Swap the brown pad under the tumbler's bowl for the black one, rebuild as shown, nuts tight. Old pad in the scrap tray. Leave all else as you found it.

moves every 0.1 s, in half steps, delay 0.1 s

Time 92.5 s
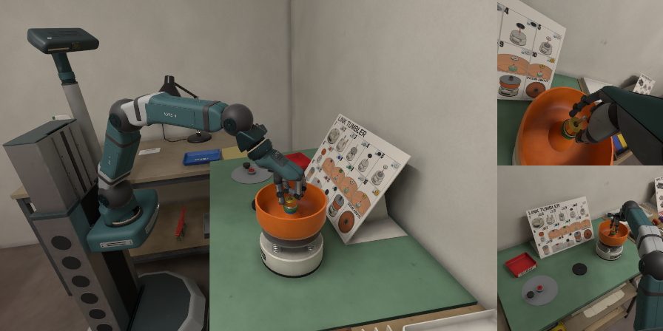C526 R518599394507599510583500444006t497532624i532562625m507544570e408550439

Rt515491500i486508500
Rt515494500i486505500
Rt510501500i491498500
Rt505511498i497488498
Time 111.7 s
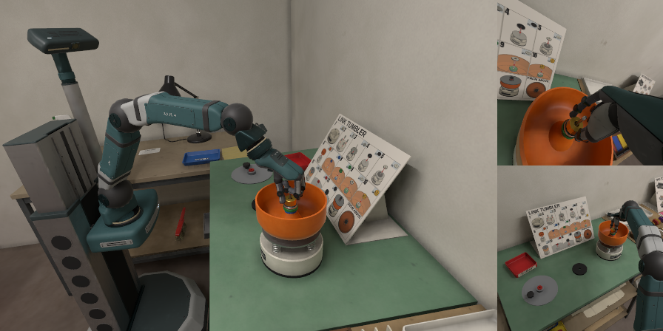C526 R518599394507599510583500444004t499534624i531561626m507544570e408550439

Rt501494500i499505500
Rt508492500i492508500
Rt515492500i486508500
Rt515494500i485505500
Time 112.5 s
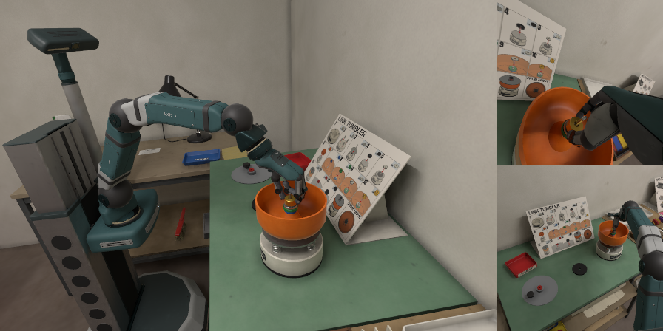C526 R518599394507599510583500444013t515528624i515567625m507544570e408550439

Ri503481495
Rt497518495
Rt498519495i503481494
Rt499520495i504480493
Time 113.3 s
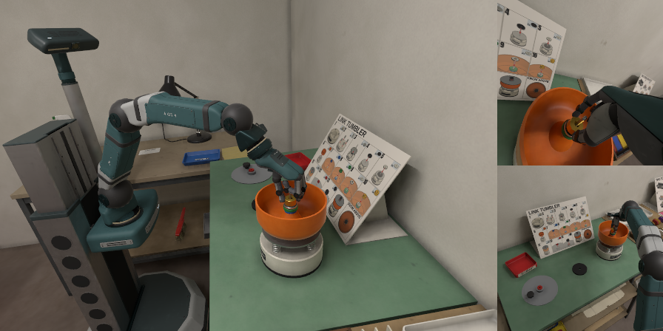C526 R518599394507599510583500444006t503533624i526563626m507544570e408550439

Rt508515498i497484495
Rt505508500i498490497
Rt498500501i502498499
Rt495497500i504501499
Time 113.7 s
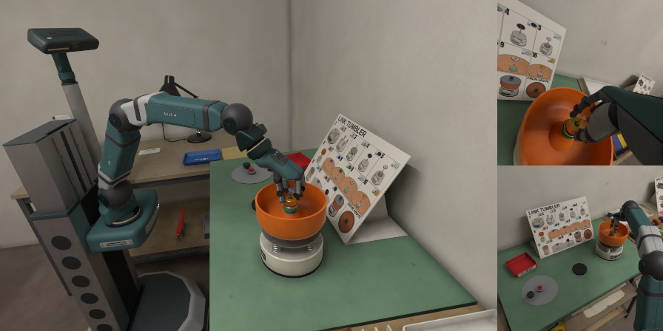C526 R518599394507599510583500444004t501534625i530561626m507544570e408550439

Rt498495500i501504500
Rt505492500i494508500
Rt513491500i487508500
Rt516493500i485506500
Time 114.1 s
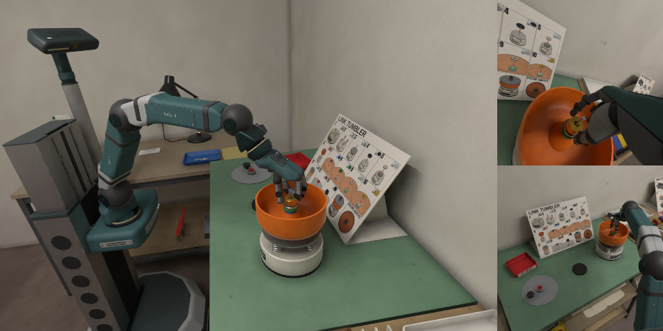C526 R518599394507599510583500444014t504527625i526568626m507544570e408550439

Rt499501500i501499500
Rt503499500i498501500m500500503
Rt504499499i497501499m499500504
Ri492502499
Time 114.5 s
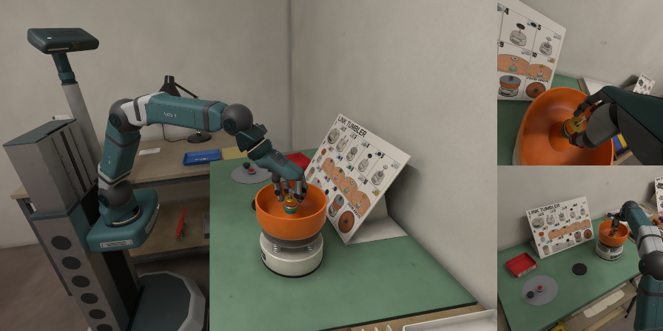C526 R518599394507599510583500444018t511524625i519570626m507544573e408550439

Rt504508500i496497500
Rt501505500
Rt500505500
Rt500502499
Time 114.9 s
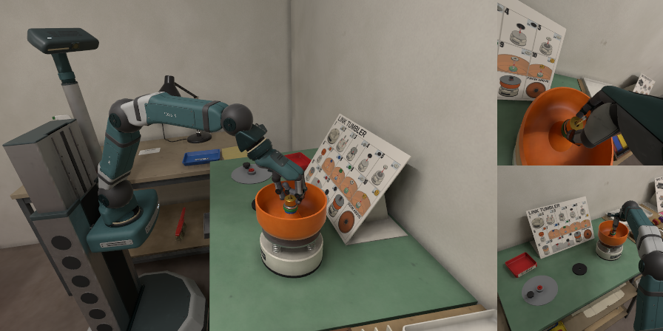C526 R518599394507599510583500444013t515528625i515568626m506544572e408550439

Rt500506499i500495499m500500499
Rt501510498i501491498m500500497
Rt501513497i501489497
Rt501512497m500500497
Rt501512497i501489497m500500497
Rm500500497
Rm500500497
Rm500500497
hold
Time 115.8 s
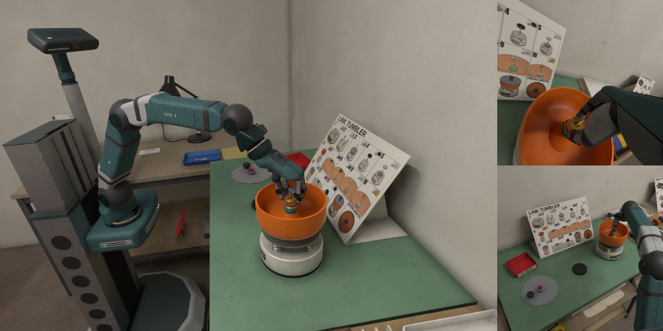C526 R518599394507599510583500444013t515528625i515568625m506544568e408550439

Rm500500497
hold
hold
Rm500501498
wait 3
Rt501507498i501493498m500500501
Rt500497500i500503500m500500502
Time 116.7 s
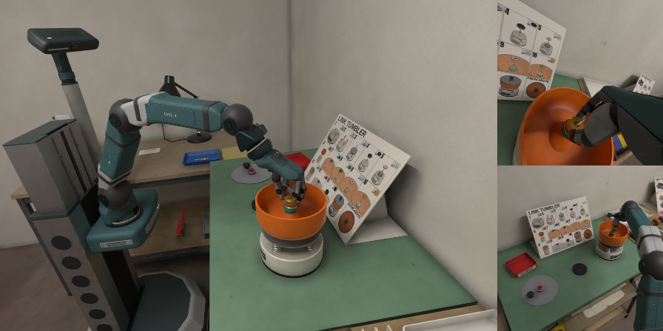C526 R518599394507599510583500444014t515528625i515568625m506545563e408550439

Rt500495500i500505500m500500503
Rm500500503
Rt501498500i499502500
Rt502499500m500500502
Rt502501500i499499500
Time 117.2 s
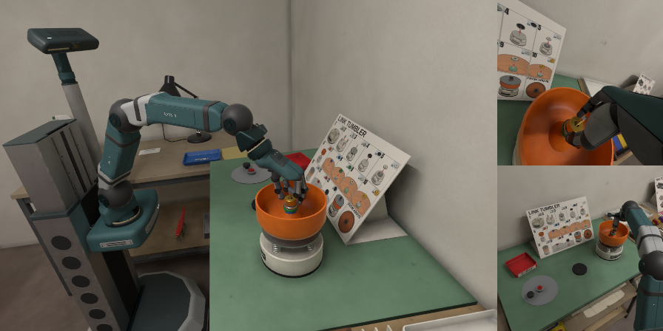C526 R518599394507599510583500444020t516524625i514572625m506545567e408550439

Rt501504500i500496500m500500502
Rt500511499i501489499
Rt500515498i502485498
Rt497513497i502486497m500500501
hold
Rt496513497i503487497m500500501
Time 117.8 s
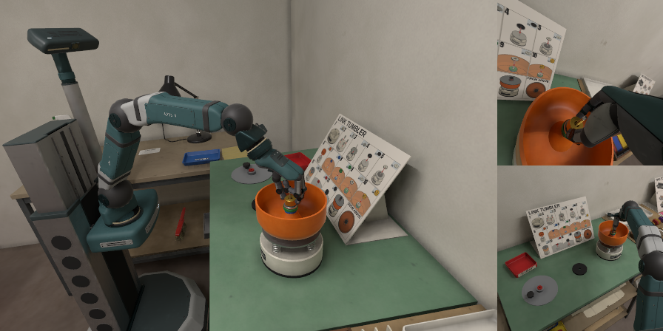C526 R518599394507599510583500444013t516528625i515568626m506544569e408550439

Rt496514497i505487497
Rt495515497i506486496
Rt495516497i506485496
Rt496517497i504485496
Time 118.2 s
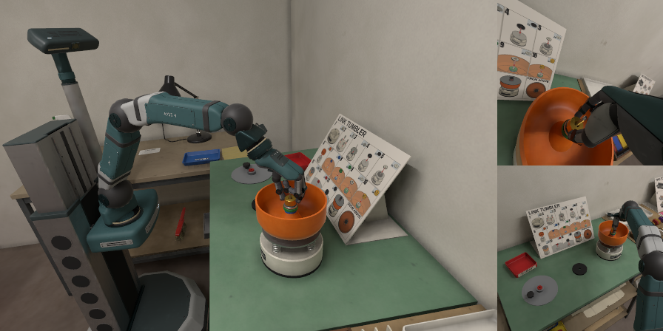C526 R518599394507599510583500444012t510529625i521567626m506544569e408550439

Rt498517498i502484496
Rt500516498m500500501
Rt496503500i503497500
Rt495500500i504501500
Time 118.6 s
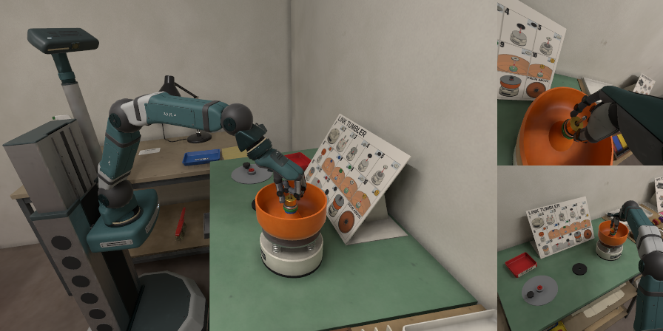C526 R518599394506599510583500444004t501534625i529561625m506544570e408550439

Rt495498500i504502500
Rt500496500i500505500
Rt507492500i492508500
Rt515491500i485509500
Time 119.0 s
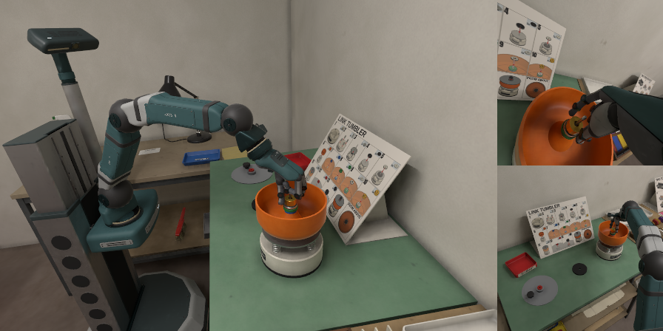C526 R518599394507599510583500444008t498532625i532565626m506544570e408550439

Rt517493500i484506500
Rt512498499i489500499
Rt506506499i496492499
Rt502513498i500486498
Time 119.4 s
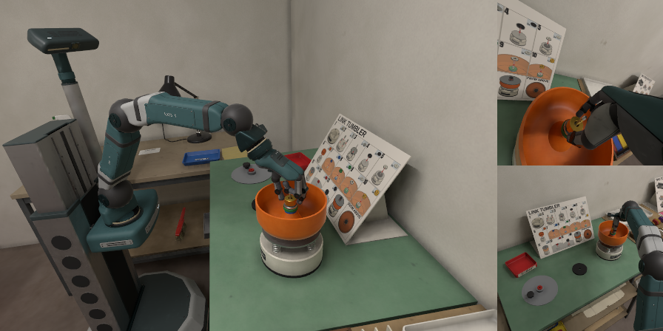C526 R518599394507599510583500444018t515525625i515571625m506544570e408550439

Rt501514497i502486497
Rt498513497i502487497
Rt497513497i503487497
Rt496513497i504487497
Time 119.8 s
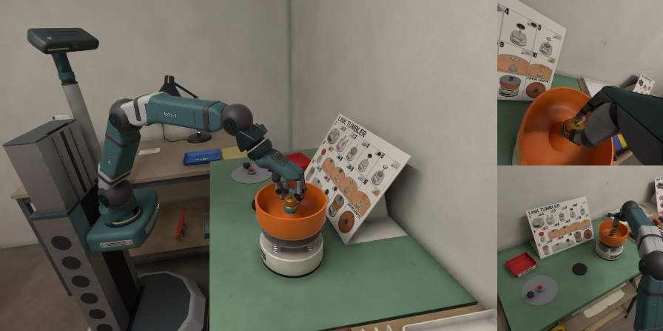C526 R518599394507599510583500444013t514528625i515567625m506544570e408550439

Rt496514497i505486496
Rt495515497i505486496
Rt496517497i505485496
Rt497517498i503485497
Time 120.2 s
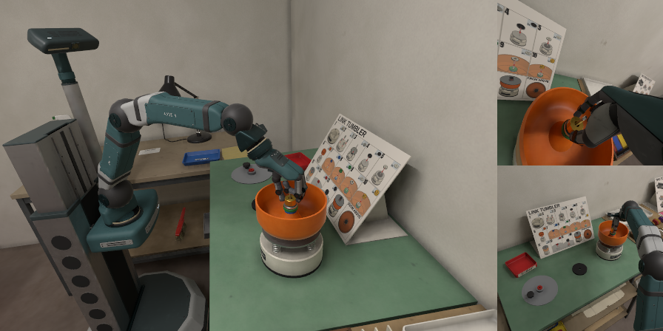C526 R518599394507599510583500444010t507530625i524566625m506544570e408550439

Rt499517498i501484496
hold
Rt496501500i504499500
Rt495498500i504502500
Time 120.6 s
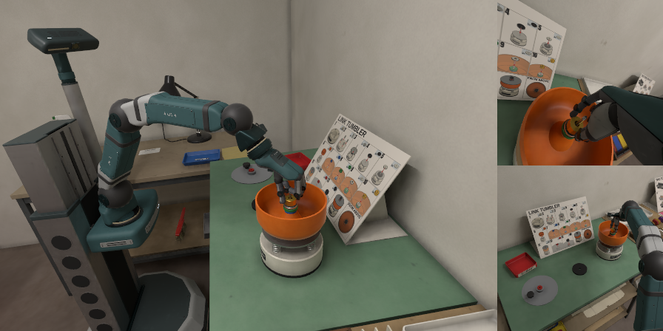C526 R518599394507599510583500444003t499535625i530561625m506544570e408550439

Rt497496500i502504500
Rt504493500i496507500
Rt513491500i489509500
Rt518492500i484507500
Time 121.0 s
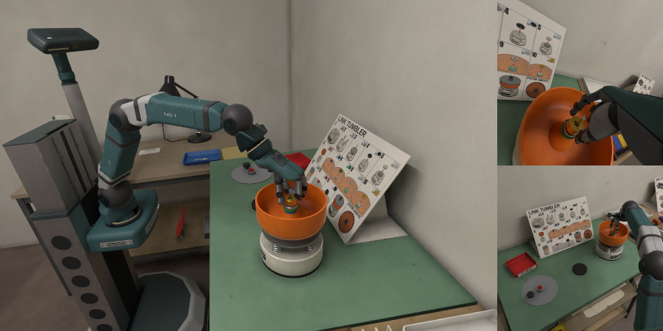C526 R518599394507599510583500444013t502529625i527568626m506544570e408550439

Rt515496500i487503500
Rt508503499i493496499
Rt503511498i499489498
Rt501515497i501485497
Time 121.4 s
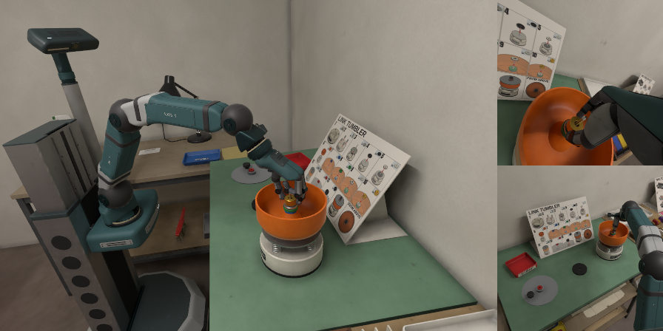C526 R518599394507599510583500444015t516527624i515569625m506544570e408550439

Rt498513497
R500500500t497512497i502487497
Rt496513497i503487497
Rt496514497i505487497
Rt495515497i506486496
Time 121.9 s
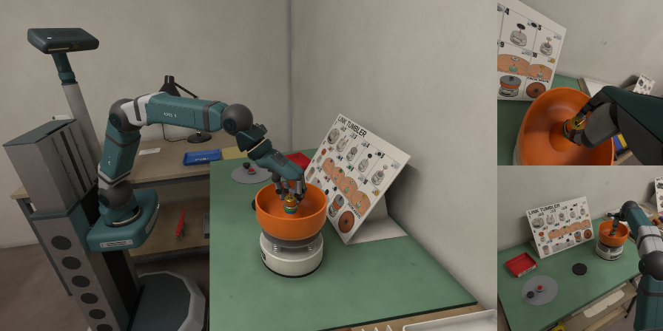C526 R518599394507599510583500444013t513528625i516568625m506544570e408550439

Rt495516497i505485496
Rt496517498i504484497
Rt498517498
Rt501516498i500485496
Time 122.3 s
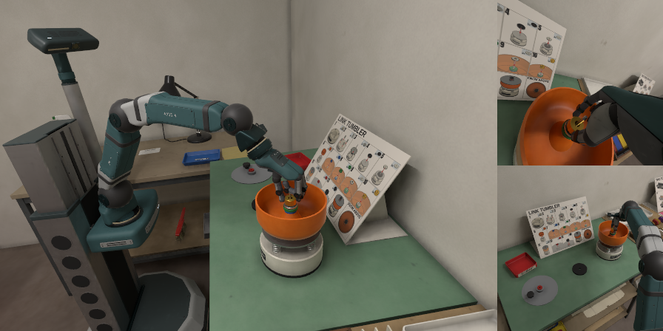C526 R518599394507599510583500444008t504532625i526564626m506544570e408550439

Rt496502500i504497499
Rt495499499i505500499
Rt496498500i504502500
Rt501495500i499505500
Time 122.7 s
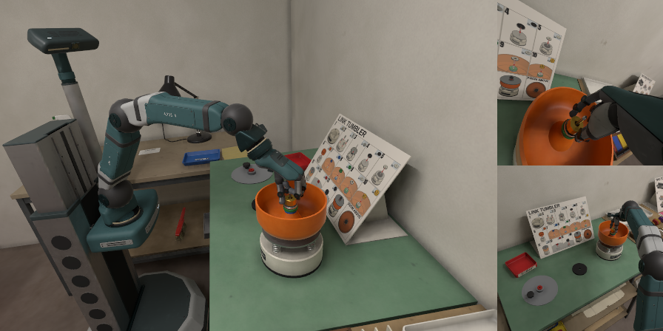C526 R518600394507599510583500444005t498534624i532562625m506544570e408550439

Rt509491500i491509500
Rt516491500i484509500
Rt516493500i484506500
Rt511500500i490499500
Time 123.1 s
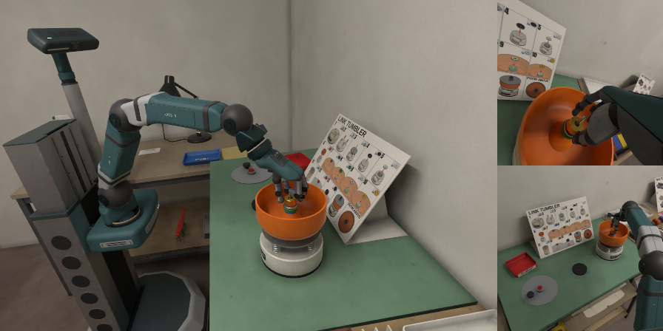C526 R518599394507599510583500444018t509526625i521571626m506544570e408550439

Rt505508499i497491499
Rt502514497i501485497
Rt498514497i502486497
Ri502487497
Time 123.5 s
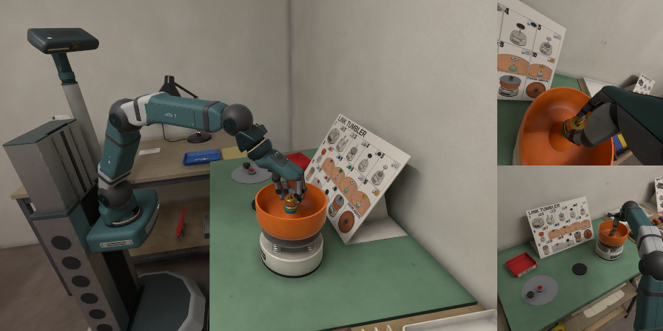C526 R518600394507599510583500444013t515528625i515568625m506544570e408550439

Rt497513497i503487497
Rt496513497i504487497
Rt495514497i505486497
Rt496516497i506486496
Rt496517497i505485496
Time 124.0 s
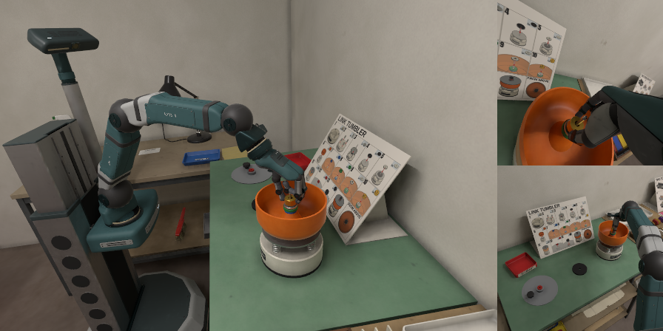C526 R518599394507599510583500444012t510529625i520567626m506544570e408550439

Rt498517498i503484496
Rt500517498
Rt495504500i503496500
Rt495501500i504499500
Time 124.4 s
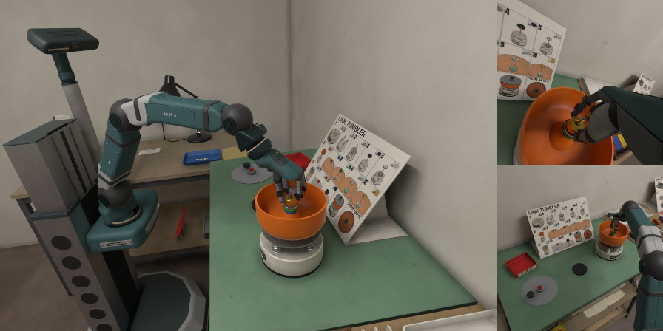C526 R518599394507599510583500444005t501534625i529562626m506544570e408550439

Rt495498500i505501500
Rt499497500i502503500
Rt506493500i495507500
Rt514491500i486509500
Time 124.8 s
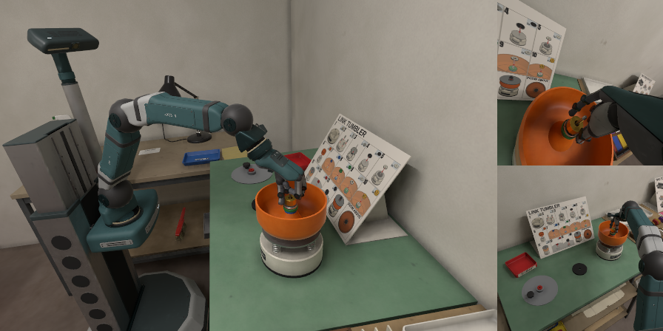C526 R518599394507599510583500444008t497532625i533564626m506544570e408550439

Rt517492500i482507500
Rt513497499i487502499
Rt507505499i494494499
Rt503512498i500488498
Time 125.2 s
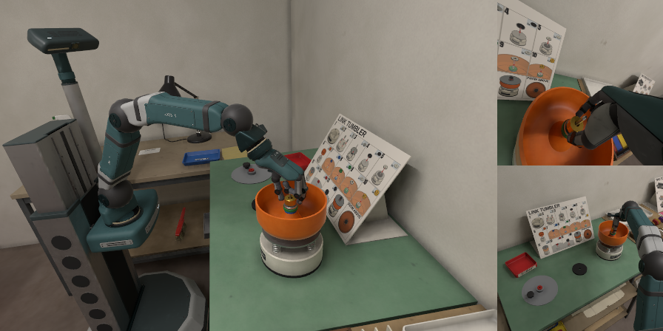C526 R518599394507599510583500444018t515525625i515571625m506544570e408550439

Rt501514497i502485497
Rt498512497
Rt497512497i503487497
Rt496513497i504487497
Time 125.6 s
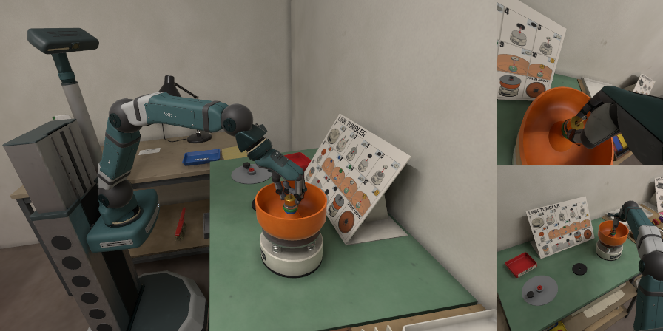C526 R518599394507599510583500444013t514528624i515567625m506544570e408550439

Rt496514497i505487496
Rt495515497i505486496
Rt496516498i505485497
Rt498517498i504485497
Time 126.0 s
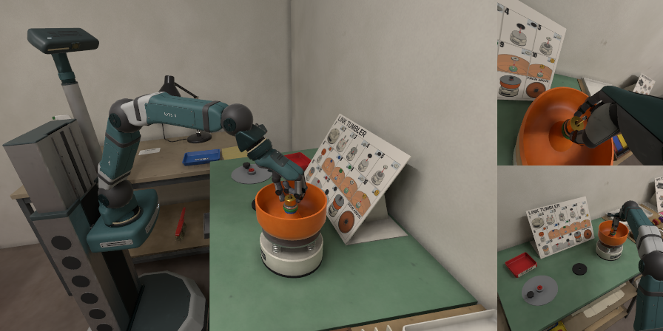C526 R518599394507599510583500444010t507530625i523566625m506544570e408550439

Rt500517498i502484496
Rt502516498
Rt496502500i503498500
Rt495498500i504501500
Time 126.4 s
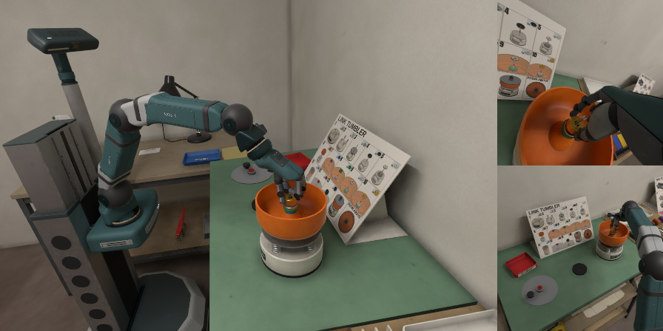C526 R518599394507599510583500444003t500535625i530561625m506544570e408550439

Rt497497500i503503500
Rt503494500i498506500
Rt511491500i490509500
Rt517491500i484508500
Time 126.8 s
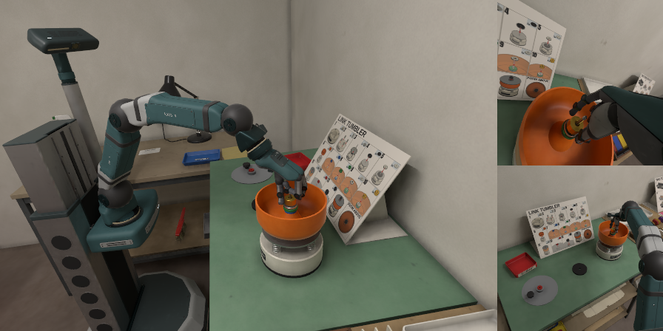C526 R518599394507599510583500444011t501530625i529567626m506544570e408550439

Rt515494500i485504500
Rt509501499i491497499
Rt504510498i498490498
Rt501515497i501485497
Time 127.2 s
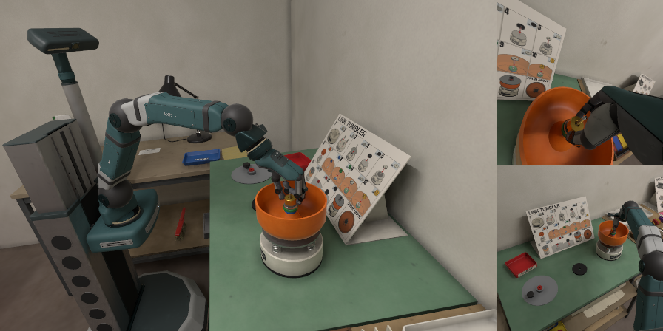C526 R518599394507599510583500444015t516527624i515569625m506544570e408550439

Rt498513498i502487498
hold
Rt497512497i504487497
Rt496513497i505487497
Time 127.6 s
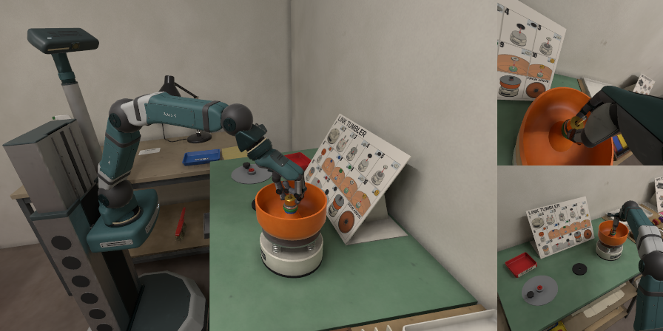C526 R518599394507599510583500444013t514529625i516567626m506544570e408550439

Rt495514497i505486496
Rt496515497i505485496
Rt497516498i504485496
Rt498517498i502485496
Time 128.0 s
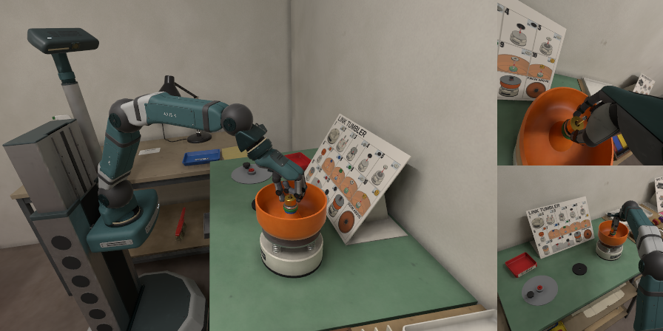C526 R518599394507599510583500444009t505531625i525565626m506544570e408550439

Ri500485496
Rt496503500i503497500
Rt495499500i504500500
Rt496498500i504502500
